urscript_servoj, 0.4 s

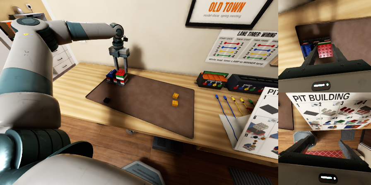R joints -6 118 23 118 -58 89 -144, 414 -437 254, 0 0 -100, 0 -100 0, 128. L joints 114 50 -116 88 105 -84 36, 647 396 109, 0 1 -100, 5 -100 -1, 63. Torso joints 652. Base. Head 23 46. Camera 128 31 499, 64 27 -71, 39 -92 0
servoj([-0.0995, 2.0669, 0.3989, 2.0678, -1.0062, 1.5617, -2.5209]) # right
rq_move(0) # right
servoj([1.9974, 0.8802, -2.0306, 1.5327, 1.8366, -1.4612, 0.6304]) # left
rq_move(130) # left
set_torso([0.652])
set_base([0.000, 0.000, 0.0000])
set_head([0.4025, 0.7945])

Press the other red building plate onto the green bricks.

servoj([-0.1120, 2.0748, 0.4027, 2.0604, -1.0041, 1.5565, -2.5244]) # right
servoj([1.9615, 0.8804, -2.0327, 1.5305, 1.8210, -1.4324, 0.6299]) # left
rq_move(150) # left
set_base([0.000, 0.000, 0.0002])
